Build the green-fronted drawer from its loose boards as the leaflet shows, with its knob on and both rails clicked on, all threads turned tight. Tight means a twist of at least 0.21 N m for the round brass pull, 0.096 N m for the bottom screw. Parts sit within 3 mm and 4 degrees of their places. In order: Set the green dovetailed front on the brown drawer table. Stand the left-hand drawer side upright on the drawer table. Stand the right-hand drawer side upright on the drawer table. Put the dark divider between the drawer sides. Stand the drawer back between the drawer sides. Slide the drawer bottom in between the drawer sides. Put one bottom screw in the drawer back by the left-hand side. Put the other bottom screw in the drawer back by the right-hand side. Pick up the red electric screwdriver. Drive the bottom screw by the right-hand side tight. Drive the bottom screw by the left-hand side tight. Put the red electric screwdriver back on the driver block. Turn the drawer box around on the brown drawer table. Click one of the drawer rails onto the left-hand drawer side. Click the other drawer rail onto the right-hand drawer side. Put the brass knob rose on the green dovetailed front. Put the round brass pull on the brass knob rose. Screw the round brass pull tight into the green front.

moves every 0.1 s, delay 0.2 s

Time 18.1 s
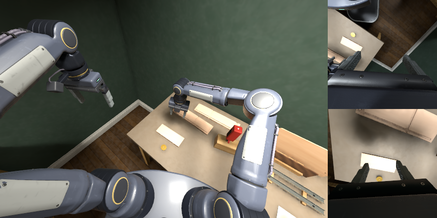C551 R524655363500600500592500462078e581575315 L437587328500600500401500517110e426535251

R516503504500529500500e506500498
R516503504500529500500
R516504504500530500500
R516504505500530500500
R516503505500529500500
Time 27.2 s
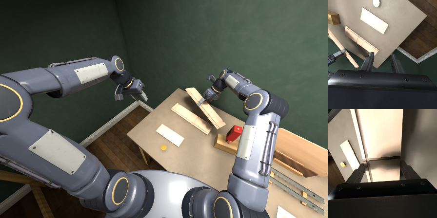C551 R564653386460592497580537548090e584575313 L475618362536592515409531526042e430536283

R437487495493520522500 L524518521504501493500
R436489495494521522500e506498496 L513509512503500496500
R437492495494521522500e508502498 L505502504
R438494496494520522500e507507501
R440496497494520522500e507514505
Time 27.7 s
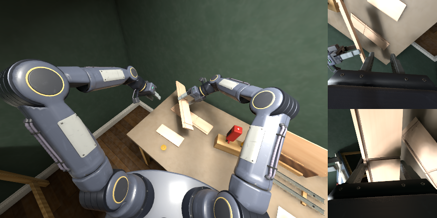C551 R527646384426567511568573510090e586570309 L491630375549584521415542531042e433542300

R451499497495517518500e508518507
R463500497496513513500e508519507
R480499498498507508500e505513505
Re502507503
hold
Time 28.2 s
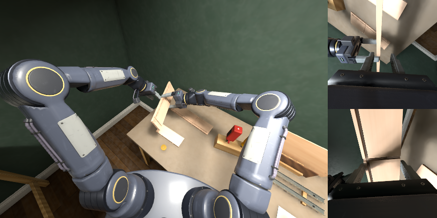C551 R502645383415545529543590487090e589575311 L491630376549584522415542531042e433542300

hold
R500500499
hold
L500499498
hold
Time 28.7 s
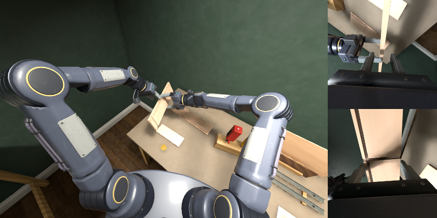C551 R500645383415542530540591486090e589577312 L491630376549584522415542531042e433542300

L500498498
hold
hold
hold
L505507501
L510515503
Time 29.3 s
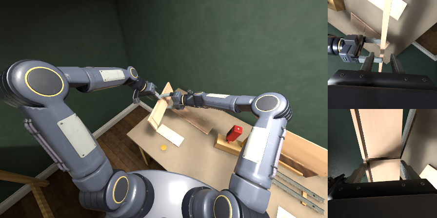C551 R500645383415542530540591486090e589577312 L491629375549584522415542531042e433542300

L513521504
L514522505
L513521504
L511517503501500500460
L506510501500500500460
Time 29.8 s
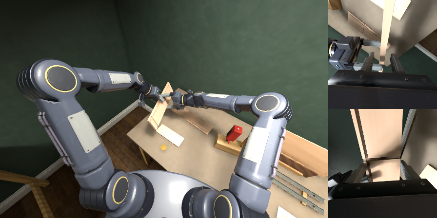C551 R500645383415542530540591486090e589577312 L496639378549584522415542531042e435545307

L502503499500500500460
L499499499500500500462
hold
hold
L500499499
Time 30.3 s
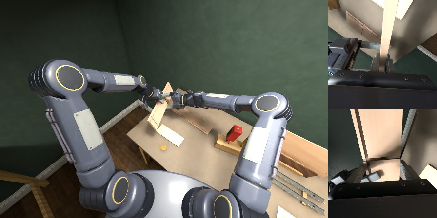C551 R500645383415542530540591486090e589577312 L498643378549584521415542531012e437547310

hold
hold
hold
hold
R500499499500500500520
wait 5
R506497496
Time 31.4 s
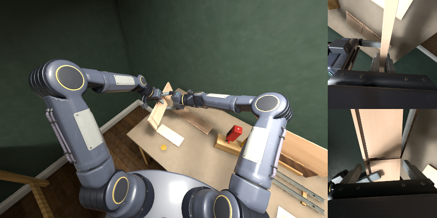C551 R500645383415542530540591486110e589577312 L498643378549584521415542531012e437547310

R516492493
R527485489503498499500
R534480484508494496500
R534480482514490493500
R528482483519487491500
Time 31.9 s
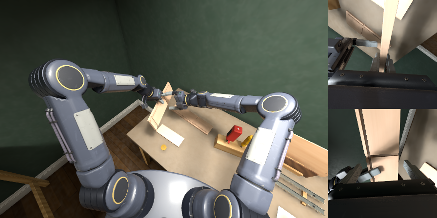C551 R508641380415542530541591490110e595571305 L498643378549584521415542531012e437547310

R523484485522485490500
R522484485523483489500e512491482
R521485485523483490500 L503499491501502500500
R521485485523484490500 L509500478502507500500
R522485485523484490500 L515500463504512500500
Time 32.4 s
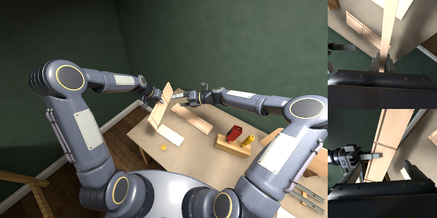C551 R521632372415547525553580529110e600565296 L498643378549584521415542531012e437547311

R522486485522484490500 L519501451505516501500
R522488485522483490500 L523502444505519502500
R521489485522482491500 L526503443505521502500
R521491485522482491500 L528503445505522501500
R522491485522482491500 L531503445505524502500
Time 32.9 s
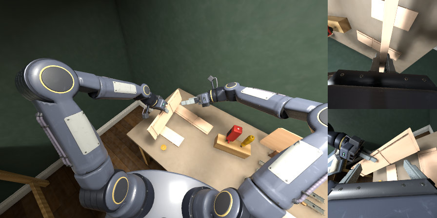C551 R533625365418553521549548573110e605560286 L507644359552584516424538553012e435544305

R521492485522482491500 L532503447506524502500
R522493485522482492500 L535504448507525502500
R521494485521481492500e510501485 L536504450507527502500
R522495485521481492500 L537504454506527502500
R522497486521481492500 L537504456506527502500
